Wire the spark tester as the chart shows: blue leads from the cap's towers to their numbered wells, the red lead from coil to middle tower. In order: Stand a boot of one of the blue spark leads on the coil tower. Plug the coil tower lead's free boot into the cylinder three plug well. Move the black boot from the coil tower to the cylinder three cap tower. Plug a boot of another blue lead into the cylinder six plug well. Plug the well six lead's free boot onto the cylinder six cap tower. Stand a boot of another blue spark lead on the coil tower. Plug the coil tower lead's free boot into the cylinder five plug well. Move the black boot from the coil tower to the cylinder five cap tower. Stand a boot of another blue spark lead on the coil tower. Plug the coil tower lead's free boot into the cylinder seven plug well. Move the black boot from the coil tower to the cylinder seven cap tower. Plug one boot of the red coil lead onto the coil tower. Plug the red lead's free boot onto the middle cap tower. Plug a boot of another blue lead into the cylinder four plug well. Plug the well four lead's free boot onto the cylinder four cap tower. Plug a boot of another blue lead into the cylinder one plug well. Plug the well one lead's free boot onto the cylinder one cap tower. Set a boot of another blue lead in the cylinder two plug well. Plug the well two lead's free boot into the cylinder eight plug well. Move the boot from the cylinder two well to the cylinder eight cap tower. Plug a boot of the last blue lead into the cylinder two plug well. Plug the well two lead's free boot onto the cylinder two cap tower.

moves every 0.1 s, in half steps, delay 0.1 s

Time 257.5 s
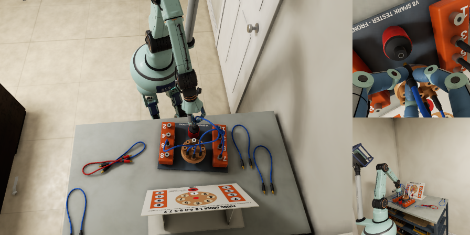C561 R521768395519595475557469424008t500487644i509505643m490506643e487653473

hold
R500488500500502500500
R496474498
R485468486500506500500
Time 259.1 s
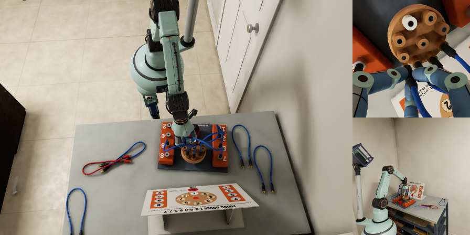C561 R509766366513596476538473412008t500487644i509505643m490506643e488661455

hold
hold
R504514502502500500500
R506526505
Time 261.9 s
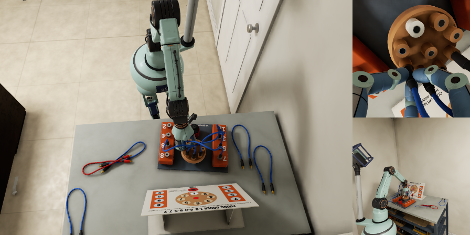C561 R509775366513596476538473412007t500488643i509506643m490506643e489664450

hold
R500516500
R500508500t500524484i471483475m529481475
R500506500t500509496i488493494m511493494
Rt500499500i500501500m500501500
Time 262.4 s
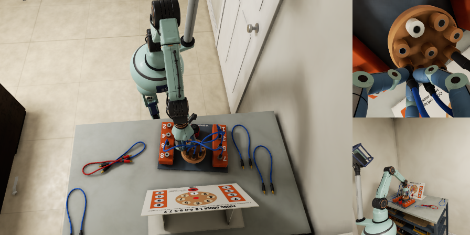C561 R509774366513596476538473411007t500488643i509506643m491507643e489664450

Rt500497500i502501500m498502500
Rt500496500i503502500m497502500
Rt500497500
hold
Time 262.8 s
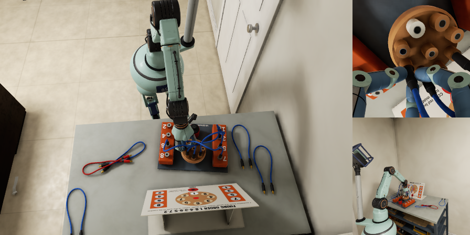C561 R509775366513596477538474411013t500485644i511508644m488509644e489664450

Rt500497501i505502501m496502501
Rt500495502i506503502m494502502
Rt500495502i506503502m494502502
Rt500496502i504502502
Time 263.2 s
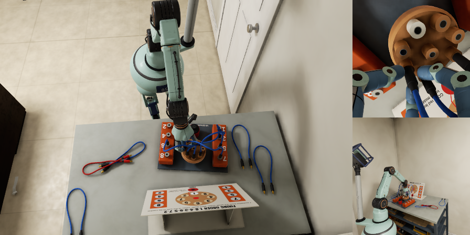C561 R509775366513596477538474411022t500481645i516510645m484511644e489664450

Rt500497501i503501501m497501501
hold
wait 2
R500498500
R497488506
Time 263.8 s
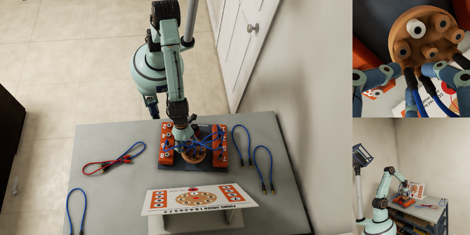C561 R509775366513596477538474411032t500476646i520512646m479512646e489664450

R495478514
R487474531
R481472548
R483478575
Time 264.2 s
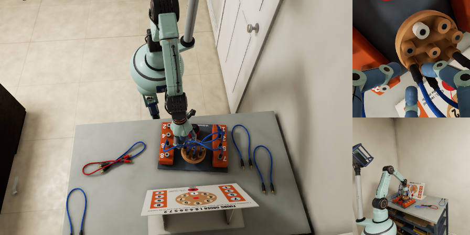C561 R507771371513596477538474411032t500476646i521512646m479512646e488661454

R491486596
R499492610
R504494619
R506496621504502502500t500510496i488493495m511493495
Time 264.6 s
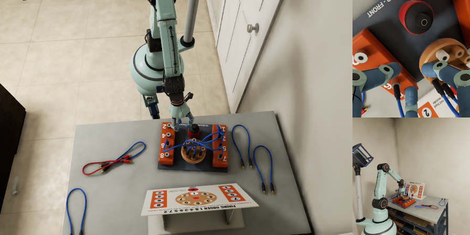C561 R505768392513596476538473412032t500476646i521512646m479512646e485653471

R504496617506504503500t500503500i498499500m502498500
R496496598512512501500t500513495i484491492m515491492
R482494577520522500500t500497502i503502502m497502502
R465492545524538500500i505503503m495503503
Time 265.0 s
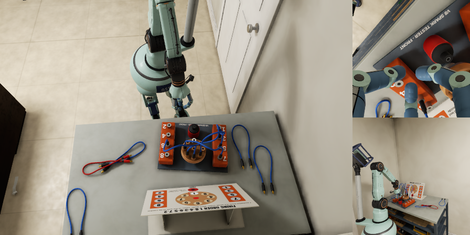C561 R505767416510598481532478408010t500486643i510506642m489506642e481649490

R451490523528552501500
R445490511526558499500
R443490508522560500500
R441490508518560500500
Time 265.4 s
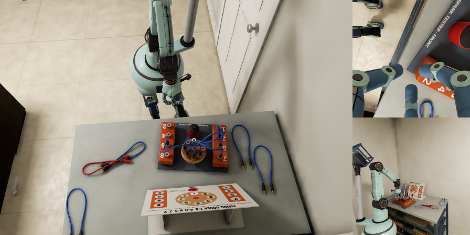C561 R494765422507600496494496400026t500479647i518510647m482510646e481649493

R441490508514560499500
R441490508510560501500
R443492506510560503500
R446496495508562503500
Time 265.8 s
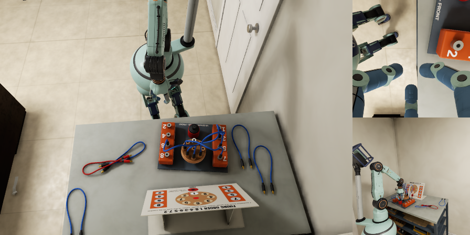C561 R481762424507600503451506413026t500479647i518511647m482511646e482649492

R452500481506560503500
R459506464502560502500
R465512452496560502500
R465516444492560501500
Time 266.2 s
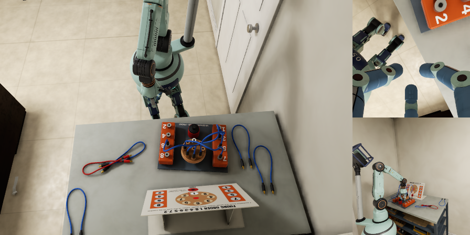C561 R471763419508600502417508445026t500479647i518511647m482511646e482649487

R467514445490560501500
R470514443490560501500
R470516443492560501500
R468516443498560500500
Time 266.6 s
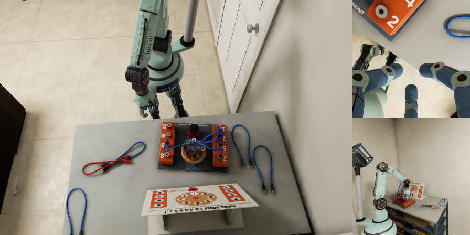C561 R464766406507600493401506487026t500479647i518511647m482511646e479651478

R468514443502560498500
R468514441504560498500
R468514441504558498500
R468516441504560498500
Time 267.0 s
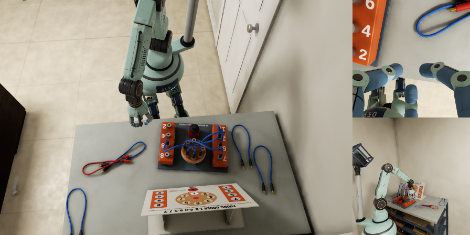C561 R457769393504600493406507533026t500479647i518511647m482511646e476655465

R468516441506562499500
R468514443506560501500
R470514443504560500500
R470516441504560500500
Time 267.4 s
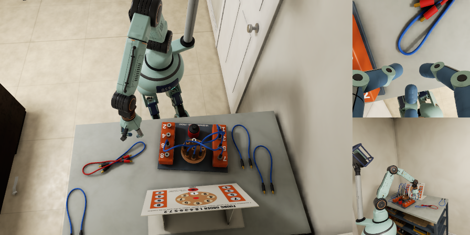C561 R449773380503600496430505571026t500479647i518511647m482511646e471661452

R468516441504560500500
R468516441504560500500
R469514445504560502500
R473512451502552502500
